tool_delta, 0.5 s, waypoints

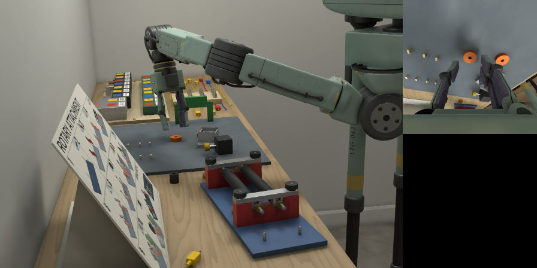R -98 421 1534, 12 97 -23, 89 0 45, 46. Base. Camera 483, -1 29 96, 100 5 0

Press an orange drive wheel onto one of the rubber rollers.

R505499522500500500500 B500500500
